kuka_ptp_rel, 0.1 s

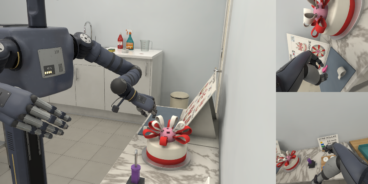R joints 50 97 -48 111 130 -39 22, 480 -342 320, 7 76 -64, 100 -9 0, 96, tips 15 -12 123, 21 106 124, 4 106 125, -13 107 122, -28 104 102. L joints 45 48 -73 129 7 -114 51, 437 283 93, -3 64 -77, -100 -6 -1, 13, tips 15 -27 124, 15 -66 125, 7 -44 74, -10 -40 66, -21 -39 60. Torso joints 702. Base. Camera 928 -715 545, -47 84 -29, 87 49 2

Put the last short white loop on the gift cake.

R: PTP_REL {A1 0.03, A2 0.11, A3 -0.01, A4 0.11, A5 0.05, A6 0.05, A7 0.01}
L: PTP_REL {A1 5.37, A2 -0.10, A3 -7.46, A4 -0.70, A5 3.09, A6 0.03, A7 5.40}
L: GRIP(12.6)
